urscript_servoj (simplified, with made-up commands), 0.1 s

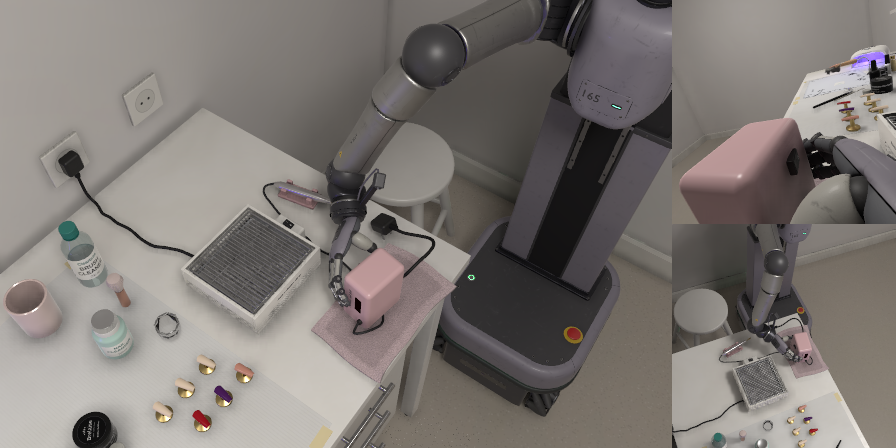R joints 105 10 -20 91 -58 78 96, 542 -178 69, 17 89 -41, 98 -18 2, 81, tips 12 -3 104, 17 100 96, 3 95 103, -11 96 100. Torso joints 728. Camera 1057 131 1029, -48 -36 -80, -59 81 -1
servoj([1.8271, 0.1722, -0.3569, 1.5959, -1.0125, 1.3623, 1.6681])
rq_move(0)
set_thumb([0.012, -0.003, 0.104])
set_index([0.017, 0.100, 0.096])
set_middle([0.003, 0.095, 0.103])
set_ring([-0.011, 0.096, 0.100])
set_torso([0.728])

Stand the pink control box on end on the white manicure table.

servoj([1.8263, 0.1717, -0.3561, 1.5971, -1.0123, 1.3621, 1.6668])
set_thumb([0.012, -0.006, 0.104])
set_index([0.017, 0.101, 0.095])
set_middle([0.003, 0.097, 0.102])
set_ring([-0.011, 0.098, 0.098])
